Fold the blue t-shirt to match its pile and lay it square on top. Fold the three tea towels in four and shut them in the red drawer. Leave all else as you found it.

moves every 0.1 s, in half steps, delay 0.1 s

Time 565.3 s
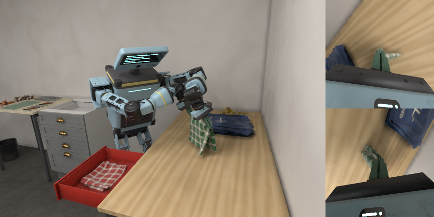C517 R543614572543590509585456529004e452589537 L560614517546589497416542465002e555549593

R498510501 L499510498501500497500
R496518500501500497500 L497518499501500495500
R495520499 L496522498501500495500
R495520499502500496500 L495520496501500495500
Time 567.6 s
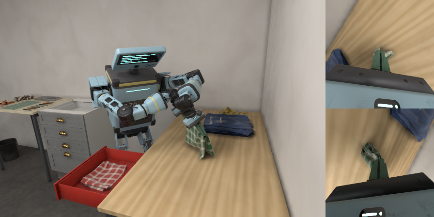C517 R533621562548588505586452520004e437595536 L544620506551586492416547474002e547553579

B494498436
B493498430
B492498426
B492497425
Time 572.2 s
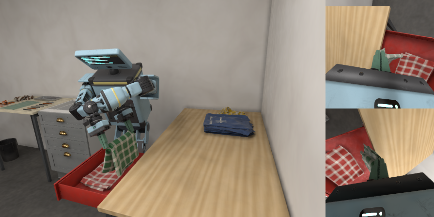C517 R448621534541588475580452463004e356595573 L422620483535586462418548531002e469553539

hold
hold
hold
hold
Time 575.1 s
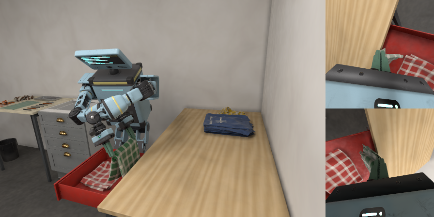C517 R449635539548584476579446472004e352607577 L429635486544583465417552521002e469561537

R504534507499498494500 L503534505499500494500e486514499
R503530505499500494500 L503530505497500495500e486512499
R503524505497500495500 L503524505498498497500e490512499
R502520503498500497500 L500520504498500497500
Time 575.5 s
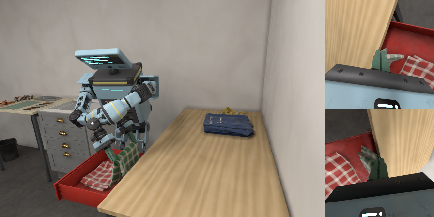C517 R450642540552582475577443473004e350612580 L429642487548580464420556519002e466564537

R499516503501500497500e490506504 L498516504500500496500
R497512502500500496500 L497512502
R493512504 L494512501499500498500
R493512504499500498500 L493510504498500497500
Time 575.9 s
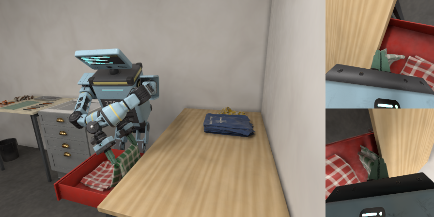C517 R450646541554580475576440473004e348614581 L429646488549579464421558518002e464567537

R493508504499500498500 L491508505
R490506506499500498500 L490506504499500498500
R485506507499500498500 L487506506499498498500
R484506508500500496500 L484506508499498498500
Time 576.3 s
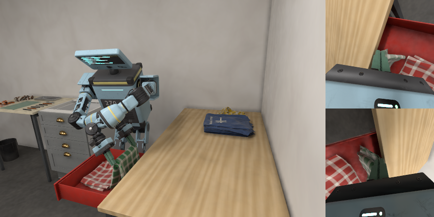C517 R448647542555579474575440474004e346616582 L427647488551578463422560518002e462568538

R482504509 L479506508499500498500
R479504508499500498500 L477504509
R477504509 L479504508499500498500
R477506509 L479504508
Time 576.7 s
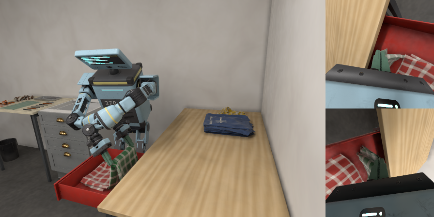C517 R443649544556578473574438474004e340618584 L422648491552577463422561517002e456570538

R479506508 L479504508501500497500
R482504509 L479506508
R482504509 L479506508
R480506510 L479506508
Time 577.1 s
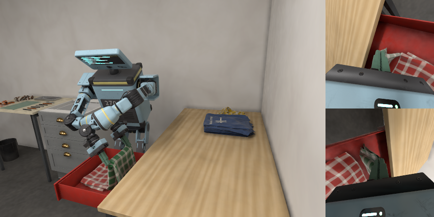C517 R439650546556578473574438474004e335619586 L418650492553576463423562517002e452572539

R480506510 L479504508
R480506510e475500506 L480506510
R479506508 L479506508
R480506510 L479506508
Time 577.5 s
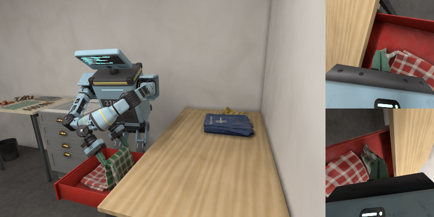C517 R435651548556578473574438474004e332620587 L414651494553576463423562517002e449573540

R478506511 L479504508
R480504510 L479504508
R487502506 L487504506
L497502502
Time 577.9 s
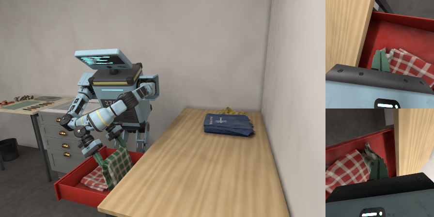C517 R430652550556578473574438474003e327621590 L409652496553576463423562517002e444575542

hold
hold
hold
hold
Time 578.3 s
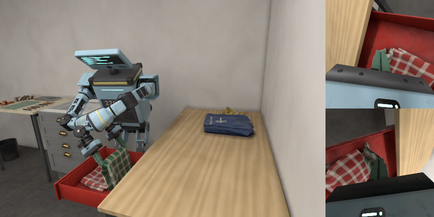C517 R430652550556578473574438474003e327621590 L409652496553576463423562517002e445575542

hold
R488504503 L486502504e485498507
R475508508 L473506509e474504511
R468508513501498497500 L468508513498500501500e472508512
R471508513 L470510512
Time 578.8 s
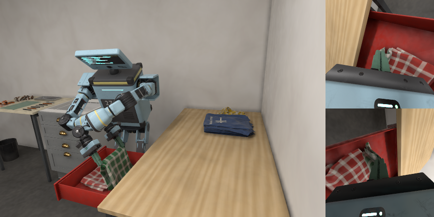C517 R427653551556578473574438474003e324621591 L406653497553576463423561517002e442576543

R473510509500500500500 L473508509
R474512511501500502500 L475510508501502502500
R473512509501500502500 L473510509
R475514508501500502500 L473514509501500502500
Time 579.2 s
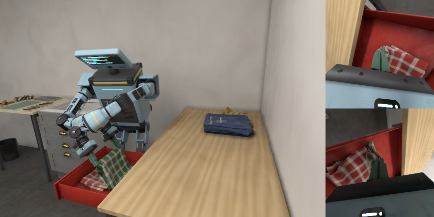C517 R420655554557578474574438475003e317622596 L399655500552577463422561517002e435579546

R476514510502500503500 L473514509500500504500
R476516510502500503500 L476514507501502506500
R477518509503500505500 L477518509501502506500
R479518508502500508500 L477520509501502506500
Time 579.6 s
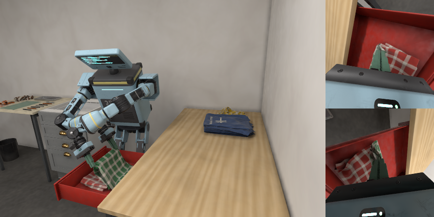C517 R414659556555580475576440474003e313622598 L393658502549579463420558518002e432582548

R479518508504500510500e490494499 L479518508502502508500
R479520508504500510500e490492499 L479518508504502510500
R479520508504500510500 L478520506504502510500
R479520508504502510500 L478520506504504510500
